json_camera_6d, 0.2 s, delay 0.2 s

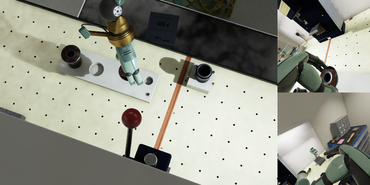R -47 -474 913, 18 98 8, -98 18 8, 81, tips 13 -10 103, 18 89 104, 3 90 105. L -25 -52 1131, 3 28 96, -44 -86 26, 48, tips 13 -5 105, 18 -65 105, 3 -65 105. Camera 1182, -3 -28 -96
{"right": {"position": [-0.047, -0.474, 0.913], "rotation": [-0.062, 0.094, -0.994, -0.981, 0.176, 0.078], "gripper": 0.081, "thumb": [0.013, -0.010, 0.103], "index": [0.018, 0.089, 0.104], "middle": [0.003, 0.090, 0.105]}, "left": {"position": [-0.025, -0.052, 1.131], "rotation": [-0.896, 0.434, -0.095, -0.443, -0.857, 0.264], "gripper": 0.048, "thumb": [0.013, -0.005, 0.105], "index": [0.018, -0.065, 0.105], "middle": [0.003, -0.065, 0.105]}}

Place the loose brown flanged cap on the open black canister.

{"right": {"position": [-0.046, -0.474, 0.912], "rotation": [-0.062, 0.093, -0.994, -0.981, 0.176, 0.077], "gripper": 0.081, "thumb": [0.013, -0.010, 0.103], "index": [0.018, 0.089, 0.104], "middle": [0.003, 0.090, 0.105]}, "left": {"position": [0.024, -0.060, 1.119], "rotation": [-0.726, 0.667, -0.167, -0.687, -0.692, 0.223], "gripper": 0.033, "thumb": [0.014, -0.020, 0.104], "index": [0.017, -0.053, 0.103], "middle": [0.003, -0.060, 0.104]}}
